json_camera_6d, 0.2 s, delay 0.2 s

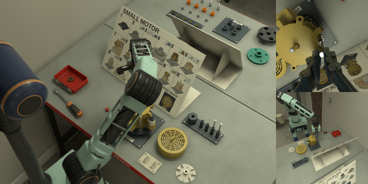R 1 -4 1615, -1 62 78, -54 -66 52, 9. Base. Camera 1458, 1 -62 -78
{"arm": {"position": [0.001, -0.004, 1.615], "rotation": [-0.842, 0.418, -0.340, -0.539, -0.663, 0.520], "gripper": 0.009}, "base": [0.000, 0.000, 0.000]}

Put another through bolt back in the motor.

{"arm": {"position": [0.001, 0.005, 1.625], "rotation": [-0.638, 0.601, -0.481, -0.770, -0.504, 0.392], "gripper": 0.000}, "base": [0.000, 0.000, 0.000]}
